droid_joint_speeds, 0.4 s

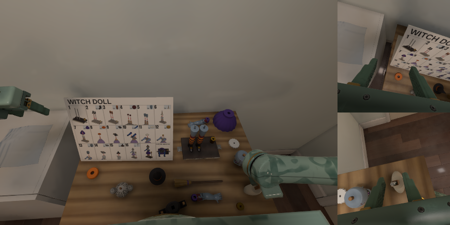R joints 46 63 -94 132 80 -128 34, 230 -355 115, 0 -51 -86, -100 1 0, 36. L joints 67 84 -62 122 101 -90 -114, 426 395 324, 35 -1 -94, 1 -100 1, 67. Torso joints 390. Base. Head -3 52. Camera 123 -4 680, 61 -4 -79, -6 -100 0

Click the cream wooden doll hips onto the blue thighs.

[-0.08, -0.04, -0.03, -0.08, -0.20, 0.11, -0.13, 0.67, 0.00, 0.00, 0.00, 0.00, 0.00, 0.00, 0.00, 0.39, 0.000, 0.000, 0.000, 0.000, 0.00, 0.00]
